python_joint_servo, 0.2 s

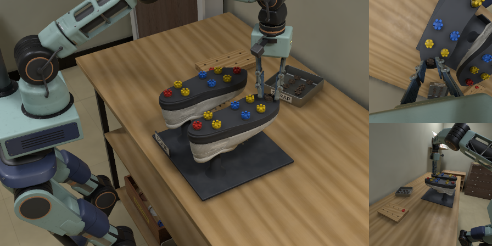R joints 0 60 -69 58 55 90 77, 588 -287 224, 1 1 -100, -78 63 0, 31. Torso joints 340. Base. Camera -14 -1314 1044, 26 74 -62, 93 -37 -6
arm.servo_j([-0.005, 1.049, -1.202, 1.013, 0.952, 1.570, 1.342])
arm.gripper.move(0.031)
torso.move(0.340)
base.move(0.000, 0.000, 0.000)

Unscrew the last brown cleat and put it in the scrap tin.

arm.servo_j([-0.010, 1.051, -1.201, 1.024, 0.952, 1.560, 1.339])
